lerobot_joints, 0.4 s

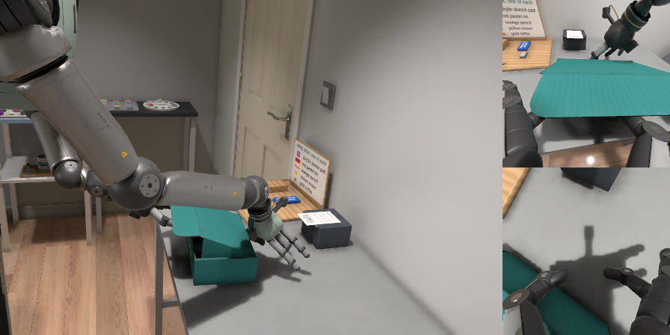R joints 28 -3 -36 54 -21 -48 110, 626 54 44, 37 28 -88, 59 -80 -1, 46, tips 0 -33 129, 23 102 129, 0 31 130, -23 102 129. L joints -17 33 -61 106 55 -13 108, 381 136 109, 90 -10 -42, -11 -99 -1, 46, tips 0 33 129, 23 -101 130, 0 -31 130, -23 -103 129. Torso joints 934. Base. Camera 252 -997 695, 25 90 -35, 97 -24 8
{"right_j1.pos": 28.2, "right_j2.pos": -2.5, "right_j3.pos": -35.9, "right_j4.pos": 53.7, "right_j5.pos": -21.3, "right_j6.pos": -47.6, "right_j7.pos": 110.4, "right_grip.pos": 37, "right_thumb_x.pos": 0.0, "right_thumb_y.pos": -33.0, "right_thumb_z.pos": 129.0, "right_index_x.pos": 23.0, "right_index_y.pos": 102.3, "right_index_z.pos": 128.9, "right_middle_x.pos": 0.0, "right_middle_y.pos": 31.1, "right_middle_z.pos": 130.3, "right_ring_x.pos": -23.0, "right_ring_y.pos": 102.3, "right_ring_z.pos": 128.9, "left_j1.pos": -17.1, "left_j2.pos": 32.9, "left_j3.pos": -61.4, "left_j4.pos": 105.9, "left_j5.pos": 54.5, "left_j6.pos": -12.8, "left_j7.pos": 107.6, "left_grip.pos": 37, "left_thumb_x.pos": 0.0, "left_thumb_y.pos": 33.1, "left_thumb_z.pos": 129.2, "left_index_x.pos": 23.0, "left_index_y.pos": -101.5, "left_index_z.pos": 130.2, "left_middle_x.pos": 0.0, "left_middle_y.pos": -30.8, "left_middle_z.pos": 130.5, "left_ring_x.pos": -23.0, "left_ring_y.pos": -102.6, "left_ring_z.pos": 129.0, "t1.pos": 934.2, "forward.pos": 0.0, "left.pos": 0.0, "turn_left.pos": 0.0}

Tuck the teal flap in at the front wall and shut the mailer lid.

{"right_j1.pos": 27.9, "right_j2.pos": -2.3, "right_j3.pos": -36.2, "right_j4.pos": 54.0, "right_j5.pos": -20.9, "right_j6.pos": -47.5, "right_j7.pos": 110.4, "right_grip.pos": 37, "right_thumb_x.pos": 0.0, "right_thumb_y.pos": -32.9, "right_thumb_z.pos": 129.7, "right_index_x.pos": 23.0, "right_index_y.pos": 102.1, "right_index_z.pos": 129.1, "right_middle_x.pos": 0.0, "right_middle_y.pos": 31.2, "right_middle_z.pos": 130.1, "right_ring_x.pos": -23.0, "right_ring_y.pos": 102.1, "right_ring_z.pos": 129.1, "left_j1.pos": -20.4, "left_j2.pos": 35.1, "left_j3.pos": -63.1, "left_j4.pos": 113.5, "left_j5.pos": 58.9, "left_j6.pos": -12.9, "left_j7.pos": 97.5, "left_grip.pos": 37, "left_thumb_x.pos": 0.0, "left_thumb_y.pos": 33.1, "left_thumb_z.pos": 129.6, "left_index_x.pos": 23.0, "left_index_y.pos": -103.1, "left_index_z.pos": 128.8, "left_middle_x.pos": 0.0, "left_middle_y.pos": -30.7, "left_middle_z.pos": 130.5, "left_ring_x.pos": -23.0, "left_ring_y.pos": -102.3, "left_ring_z.pos": 129.2, "t1.pos": 934.3, "forward.pos": 0.2, "left.pos": -0.1, "turn_left.pos": 0.0}
